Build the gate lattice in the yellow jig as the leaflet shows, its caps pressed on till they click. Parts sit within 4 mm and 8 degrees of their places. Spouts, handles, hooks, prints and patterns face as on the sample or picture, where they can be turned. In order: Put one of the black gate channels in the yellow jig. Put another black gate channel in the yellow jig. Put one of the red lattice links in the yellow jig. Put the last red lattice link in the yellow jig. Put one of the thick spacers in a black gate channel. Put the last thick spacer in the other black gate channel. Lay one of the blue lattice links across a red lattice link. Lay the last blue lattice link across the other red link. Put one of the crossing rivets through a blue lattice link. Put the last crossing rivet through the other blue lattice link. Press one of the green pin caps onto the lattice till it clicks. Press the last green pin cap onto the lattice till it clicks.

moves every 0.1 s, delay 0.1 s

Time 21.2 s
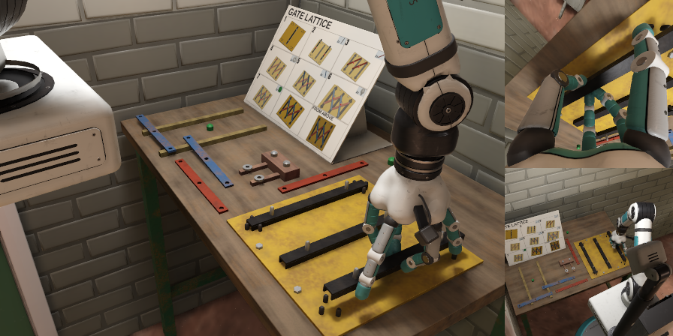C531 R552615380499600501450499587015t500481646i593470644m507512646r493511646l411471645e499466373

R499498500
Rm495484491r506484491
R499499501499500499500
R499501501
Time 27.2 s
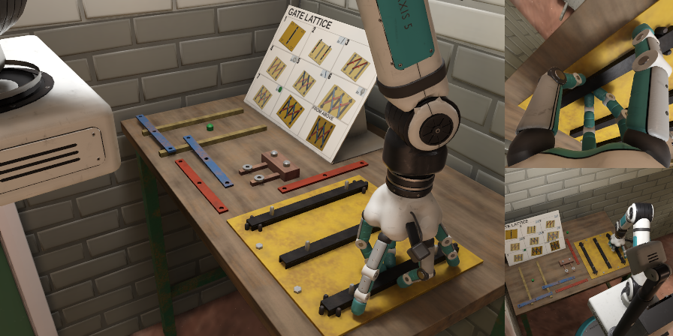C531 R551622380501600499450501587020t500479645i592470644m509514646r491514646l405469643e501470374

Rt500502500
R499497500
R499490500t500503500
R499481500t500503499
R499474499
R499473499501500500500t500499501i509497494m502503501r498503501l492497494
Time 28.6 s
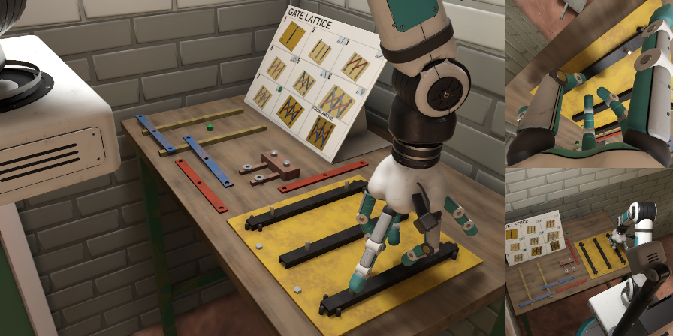C531 R551610380500600500450500587029t500478647i608465634m513518647r487518647l388464630e496462373

Rt500448504m532543504r468544504
Rt500447498m534547497r466547497
Rt500461493i506498494m525534493r476534493
Rt500478494
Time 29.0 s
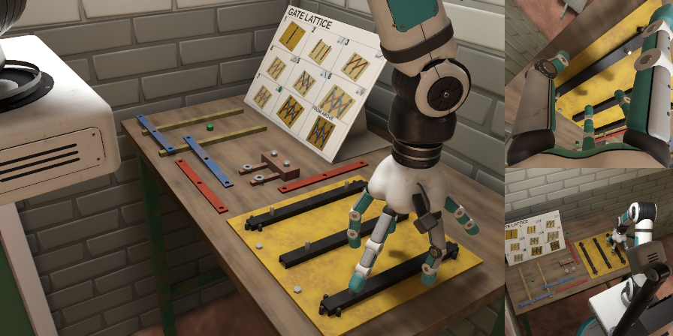C531 R551610380500600500450500587121t500431652i608465634m540555653r460555653l387463629e496462373

Ri504499496r495507497
Ri504499496
hold
R499500502t500509500m499498500r501498500
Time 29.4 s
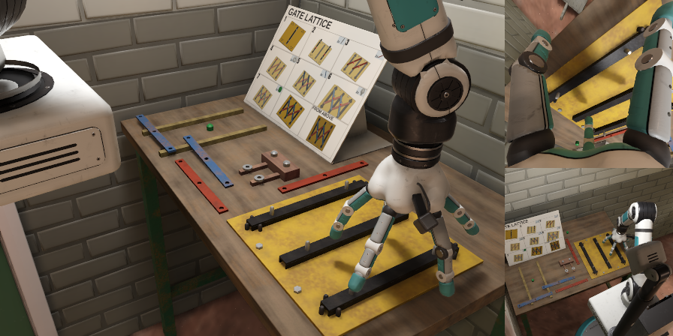C531 R551610380500600500450500587158t500409646i609464633m553572647r447573647l387463629e496462373

R497499510t500512500i504499497m496495500r504495500
R495499520t500512500m495493500r505493500
R493499529t500509500m494492500r506492500
R492499534t500507500m494492500r506491500
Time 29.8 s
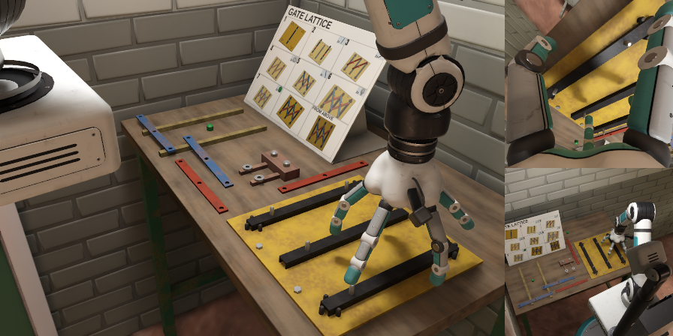C531 R550610386500600500450501587146t500421647i612464630m548566647r452567647l387463629e495462377

R492498535t500506500m493491500r506491500
R492498535t500505500m493491500r506491500
R492498536t500505500m493491500r506492500
R492499536t500505500m494491500r506491500
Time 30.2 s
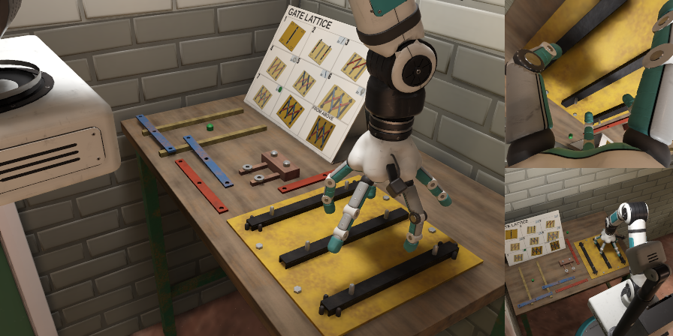C531 R547610400500600499450501587127t500428647i613463629m542557647r458557647l387463629e493462384

R492499535t500506500m494491500r507491500
R492499535t500507500m493491500r507491500
R492498535t500508500m493491500r507491500
R492498535t500508500m493491500r507491500
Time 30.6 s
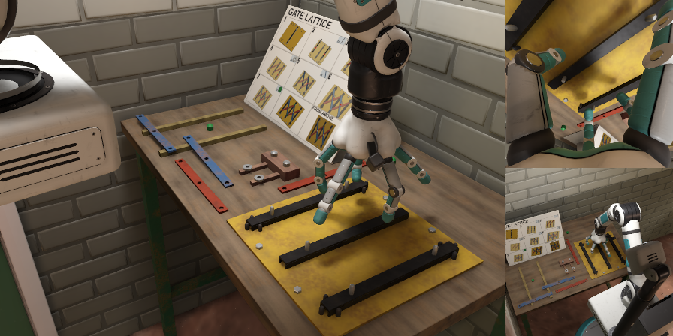C531 R543610418500600499450501587102t500436647i613463629m533546647r466546647l387463629e490463395

R492499535t500508500m493490499r507491500
R492499534t500508500m493490495r507490496
R493499535501501500500t500509500m493490491r507490492
R492499535t500510500m493491489r507490488
